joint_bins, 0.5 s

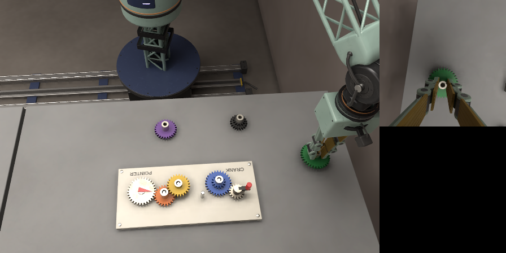R joints -45 61 61 1 57 27, 745 719 52, 0 1 -100, 31 -95 -1, 21. Torso joints 151. Base. Camera 1215 437 900, -48 -10 -87, -21 98 1

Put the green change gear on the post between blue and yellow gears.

135 118 130 128 137 121 0 128 128 128 128
